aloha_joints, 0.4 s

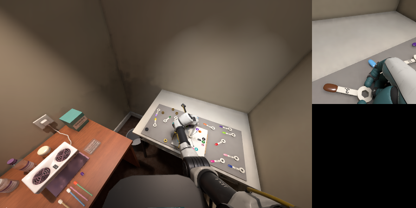R joints 26 -2 51 -44 -54 108, 592 -295 785, 41 8 -91, 18 -98 0, 13, tips 17 26 106, 18 65 107, 6 44 72, -10 40 64, -21 39 58. Torso joints 411. Base. Camera 77 -5 1516, 70 -1 -72, -2 -100 0
[0.450, -0.036, 0.892, -0.764, -0.950, 1.886, 0.14, 0.017, 0.026, 0.106, 0.018, 0.065, 0.107, 0.006, 0.044, 0.072, -0.010, 0.040, 0.064, -0.021, 0.039, 0.058, 0.411, 0.000, 0.000, 0.000]

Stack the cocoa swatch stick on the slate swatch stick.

[0.442, -0.039, 0.940, -0.748, -0.979, 1.854, 0.10, 0.017, 0.029, 0.105, 0.018, 0.062, 0.106, 0.006, 0.044, 0.067, -0.010, 0.040, 0.061, -0.021, 0.039, 0.055, 0.411, 0.000, 0.000, -0.001]
